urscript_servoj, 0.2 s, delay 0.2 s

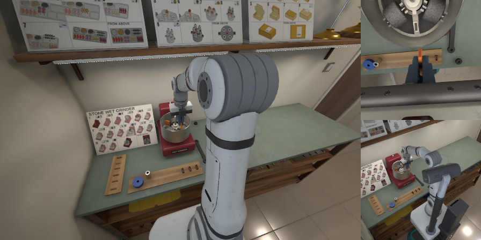R joints 2 10 107 0 63 -1, 510 -18 288, 0 0 -100, -2 -100 1, 5. Torso joints 548. Base. Camera 6 127 731, 75 -21 -63, -27 -96 0
servoj([0.0368, 0.1699, 1.8753, -0.0056, 1.1006, -0.0112])
rq_move(244)
set_torso([0.548])
set_base([0.000, 0.000, 0.0000])

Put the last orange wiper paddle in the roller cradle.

servoj([0.0186, 0.3148, 1.7922, -0.0038, 1.0350, 0.0069])
rq_move(255)
